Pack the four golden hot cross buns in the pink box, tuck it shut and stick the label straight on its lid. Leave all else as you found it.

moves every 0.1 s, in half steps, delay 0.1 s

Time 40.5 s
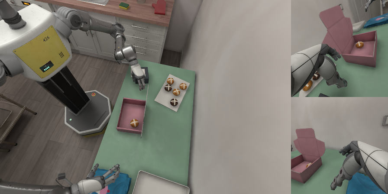C563 R461697250531571564594469488104t509490633i525612635m506613635r489613631e345639242 L498710386501597477438518576081t511497634i525400636m507400636r489456571e449684497

L591508561500494504500
L598510550502496503500
L602510540499496503500
L603508535499496503500
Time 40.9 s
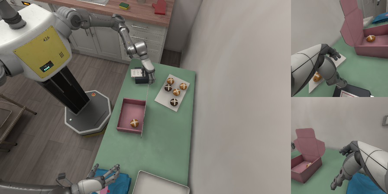C563 R461697250531571564594469488104t509490633i525612635m506613635r489613631e345639242 L516712399498597477435516575081t511497634i525400636m507400636r489456571e452673503

L602508533499496503500
L604508532501496502500
L603510530501494502500
L601510531501494502500
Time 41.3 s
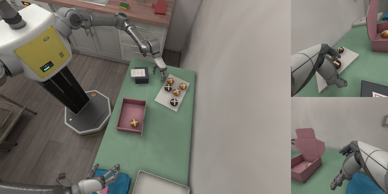C563 R461697250531571564594469488104t509490633i525612635m506613635r489613631e345639242 L538714406496597476433515573081t511497634i525400636m507400636r489456571e461668499

L599508531498496501500
L592508528500496500500
L572506521501496502500
L550504515
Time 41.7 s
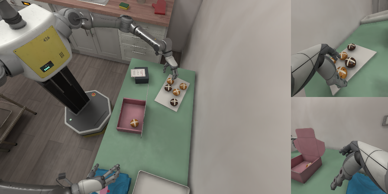C563 R461697250531571564594469488104t509490633i525612635m506613635r489613631e345639242 L559716412494597475431514571081t511497634i525400636m507400636r489456571e470666488

L524502509
hold
hold
hold
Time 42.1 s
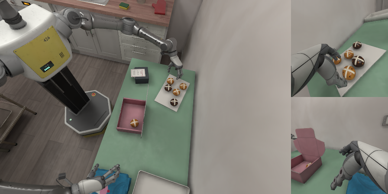C563 R461697250531571564594469489104t509490633i525612635m506613635r489613631e345639242 L566717415494597476430513570081t511497634i525400636m507400636r489456571e473665483

hold
hold
L497498499
L496498498
hold
